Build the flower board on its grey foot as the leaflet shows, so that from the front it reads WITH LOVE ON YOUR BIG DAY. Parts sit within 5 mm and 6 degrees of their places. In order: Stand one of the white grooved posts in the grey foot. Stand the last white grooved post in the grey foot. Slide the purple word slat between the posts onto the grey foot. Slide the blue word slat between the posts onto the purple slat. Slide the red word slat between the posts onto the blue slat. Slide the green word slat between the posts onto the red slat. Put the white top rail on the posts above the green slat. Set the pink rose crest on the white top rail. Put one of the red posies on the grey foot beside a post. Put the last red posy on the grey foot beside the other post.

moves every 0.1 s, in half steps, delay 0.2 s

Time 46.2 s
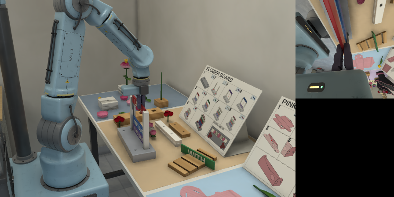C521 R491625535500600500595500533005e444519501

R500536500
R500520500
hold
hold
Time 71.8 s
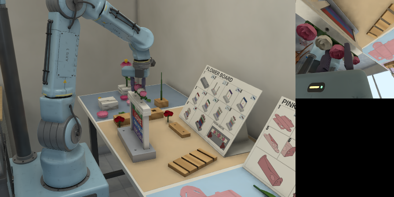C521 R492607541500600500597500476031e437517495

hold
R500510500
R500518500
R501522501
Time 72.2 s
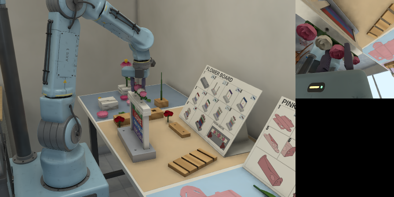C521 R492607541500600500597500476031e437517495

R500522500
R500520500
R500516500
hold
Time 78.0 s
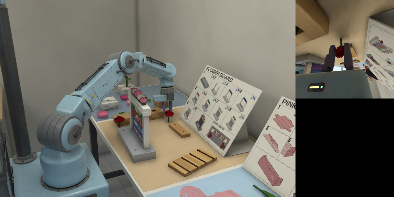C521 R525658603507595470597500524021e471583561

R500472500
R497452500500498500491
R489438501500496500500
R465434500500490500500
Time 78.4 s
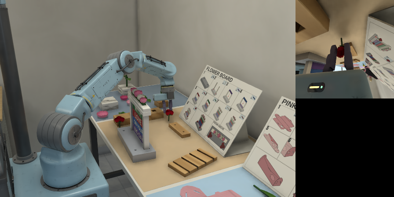C521 R525654603507595470597500524019e470580560

R436440499500478500504
R416448497500470500500
R406456493500468500500
R406464487500466500500
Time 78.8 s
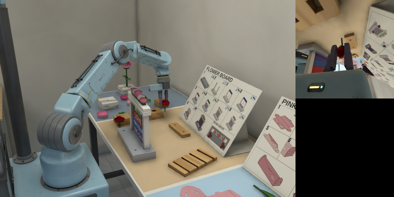C521 R515641603511595471593500535018e459564557

R406468482499464501500e437426462
R408472476499464501500e446432456
R414476470500466500500
R419480464500466500500
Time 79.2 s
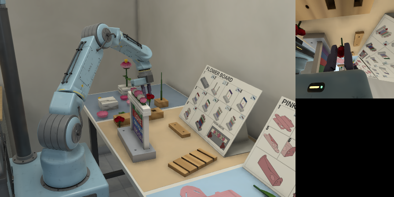C521 R494633600518595475581500559018e445548549

R422482458499464499500
R427486452499464499500
R432488447499464501500
R438494441499464501500
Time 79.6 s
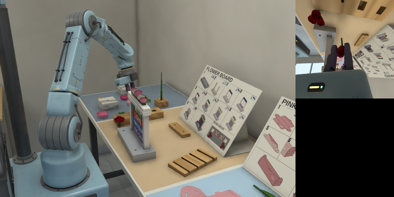C521 R477629591525595481562500579018e434535537

R443498435500464500500
R451506429500464500500
R462518422499466501500
R480536430499472501500
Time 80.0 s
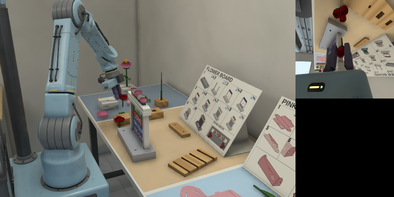C521 R463628577529595489537500593018e429526522

R505554450500482500500
R527562470500490500500
R532560486
R528548493
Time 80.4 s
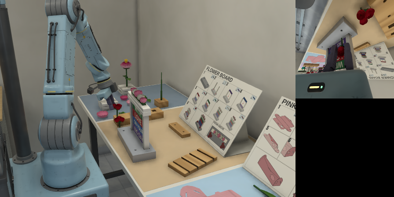C521 R461637564530595494520500598018e429525521

R517530496
R508514497
hold
hold
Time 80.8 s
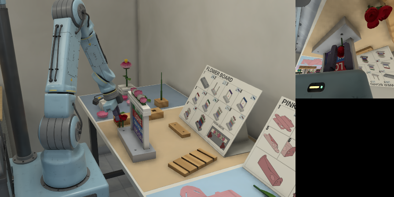C521 R466646562530595494519500598018e431528527

hold
R499502501503502500500
R497508503
R497512500503502500500
R499514501503502500500
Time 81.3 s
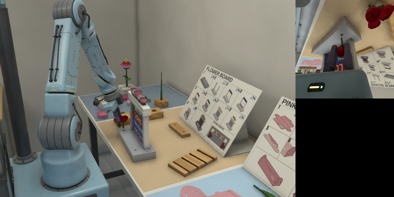C521 R466647563530595495520499598018e431529528

R500518500
R500520500
R499522499
R499522499
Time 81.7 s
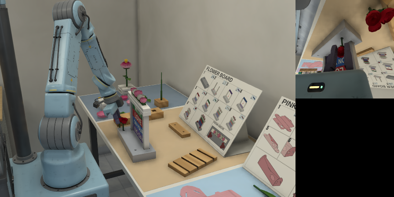C521 R466650563530595496521498598018e430531531

R500518500
R500514500
R500508500
hold
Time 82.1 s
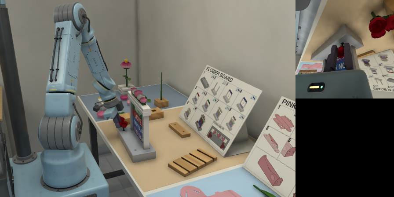C521 R466655563530595496521498598018e430533535

hold
R500502500
R500504500500500500516
R500504503
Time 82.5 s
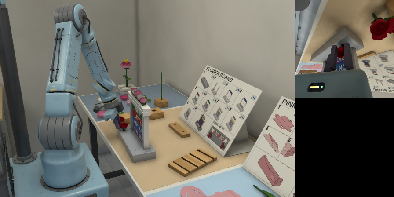C521 R466655563530595496521498598018e430534535

R502502507
R502498507
R497494506
R490480505
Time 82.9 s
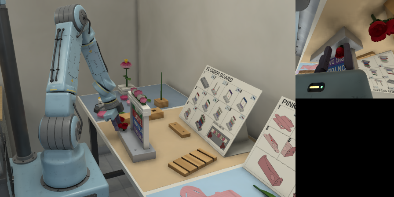C521 R466656564530595496521498598034e430534536

R482468505
R476460505500496500500
R475462507500492500504
R479472511500482500500
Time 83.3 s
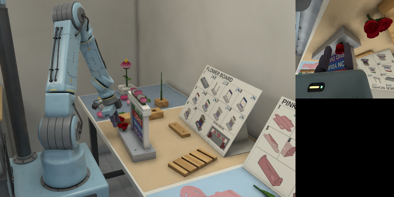C521 R463650565530595496520498598034e428530530

R485482516499472499500
R488488519499468499500
R488490519500466500500
R491494519500464500500
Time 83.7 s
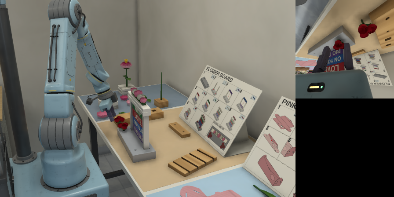C521 R459645568531595501501498600038e427528526

R491496519499464499500
R490494520499464499500
R491494519500464500500
R491496519500464500500
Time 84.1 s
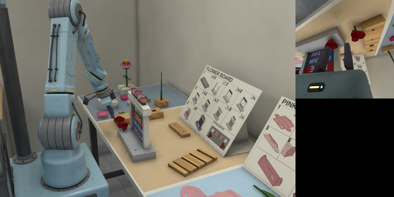C521 R457643572530595509474499597038e428527525

R491498519499464499500
R491498519499464499500
R492500520500466500500
R495504517500470500500
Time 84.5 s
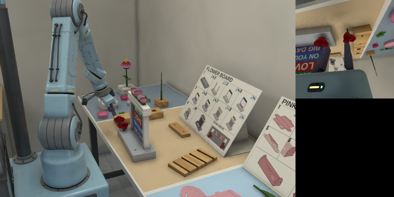C521 R455643576527595516449500586038e431527524

R498510514499476499500
R499512510500488500500
R503514506
hold
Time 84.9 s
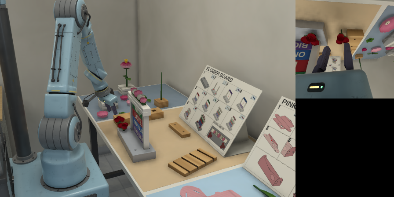C521 R454645580523595520434500575038e433528526

R500504500
hold
hold
hold
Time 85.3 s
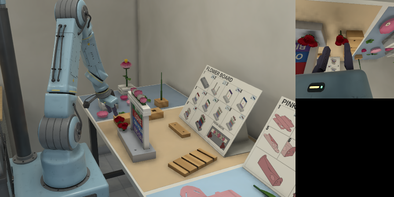C521 R454646580523595520435500576038e433528527

R503512503
R506526508500498500497
R509536511
R510540509499498499500
R510538507
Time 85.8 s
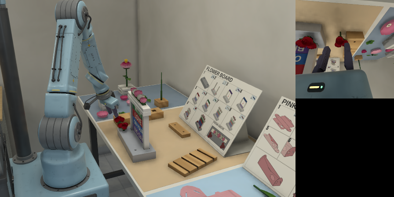C521 R455650581523595520434500575036e432531532

R511534502
R510524501
R506514500
R503506500
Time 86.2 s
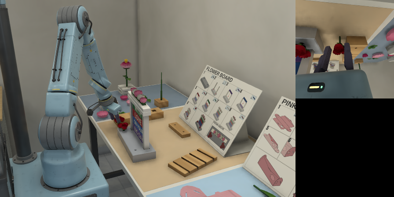C521 R458658582523595520433501575035e431536539

hold
R500500500
hold
hold
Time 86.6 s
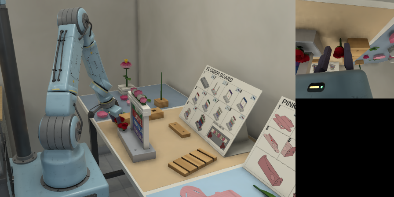C521 R458659582524595520434501575035e430537539

R500500500500500500480
hold
hold
hold
hold
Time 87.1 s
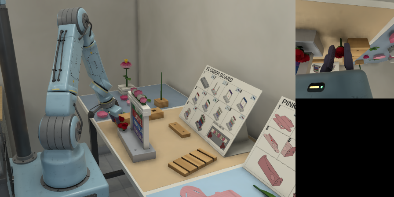C521 R458659582524595520434501575023e430537539

hold
R500496500
R500482500500500500490
R500464500
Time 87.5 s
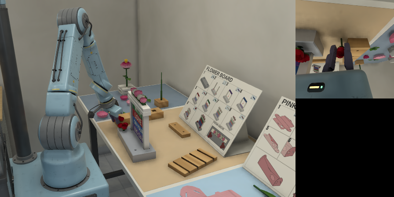C521 R458658582524595520434501575020e431537539

R500440500
R500420500500500500504
R500406500
R500404500
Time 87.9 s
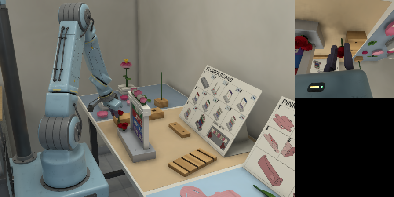C521 R458646582524595520434501575018e435529528

R500402500
R501402501
R501404501
R500402500
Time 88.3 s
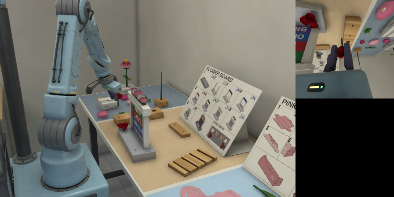C521 R458625582524595520433501575018e437522512

R500404500
R500406500
R500416500
R499430501
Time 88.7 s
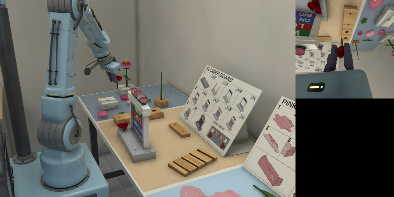C521 R458603582523595520433501575018e434518500

R500450503
R501470501
R500486500
R500496500
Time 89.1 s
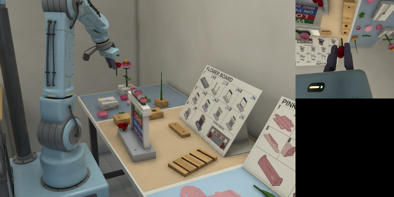C521 R458592582523595520433501575018e433517496

hold
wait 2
B500499500
B500491500
B499478500
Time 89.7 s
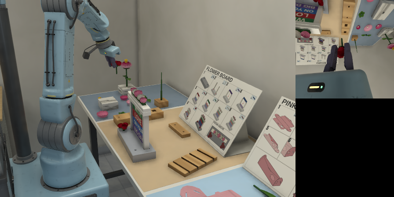C521 R458591582523595520433501575018e433517496

B499463500
B500452500
B500446500
B500449500
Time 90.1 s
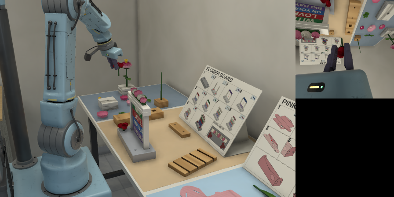C521 R464591569523595520433501575018e438517483

B500456500
B500468500
B500484500
hold
